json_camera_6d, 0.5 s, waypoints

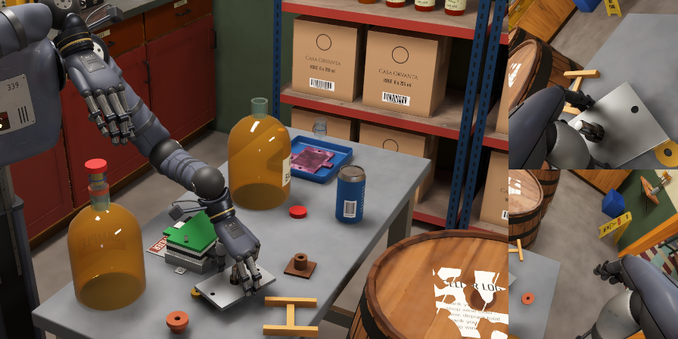R -261 -79 1267, 0 88 47, 68 35 -64, 96, tips 15 -12 123, 21 106 124, 4 106 125, -13 107 122, -28 104 102. L -42 242 1544, 1 88 48, -65 -36 67, 91, tips 16 4 125, 24 -102 125, 6 -101 126, -10 -40 60, -21 -40 54. Camera 987, 0 -88 -47
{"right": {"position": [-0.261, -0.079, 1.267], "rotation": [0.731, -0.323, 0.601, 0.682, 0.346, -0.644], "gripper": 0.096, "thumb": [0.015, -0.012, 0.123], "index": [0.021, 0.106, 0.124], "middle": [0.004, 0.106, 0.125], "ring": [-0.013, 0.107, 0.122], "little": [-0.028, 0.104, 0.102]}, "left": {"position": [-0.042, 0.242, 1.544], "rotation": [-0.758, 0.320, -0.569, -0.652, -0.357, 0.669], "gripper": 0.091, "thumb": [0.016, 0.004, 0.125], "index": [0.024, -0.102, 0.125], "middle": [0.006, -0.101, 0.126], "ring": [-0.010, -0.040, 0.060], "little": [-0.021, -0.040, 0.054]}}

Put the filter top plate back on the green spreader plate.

{"right": {"position": [-0.261, -0.080, 1.267], "rotation": [0.732, -0.323, 0.601, 0.682, 0.345, -0.645], "gripper": 0.096, "thumb": [0.015, -0.012, 0.123], "index": [0.021, 0.106, 0.124], "middle": [0.004, 0.106, 0.125], "ring": [-0.013, 0.107, 0.122], "little": [-0.028, 0.104, 0.102]}, "left": {"position": [-0.042, 0.239, 1.542], "rotation": [-0.758, 0.319, -0.569, -0.652, -0.346, 0.675], "gripper": 0.076, "thumb": [0.016, -0.024, 0.126], "index": [0.023, -0.086, 0.128], "middle": [0.006, -0.087, 0.126], "ring": [-0.010, -0.041, 0.057], "little": [-0.021, -0.040, 0.052]}}
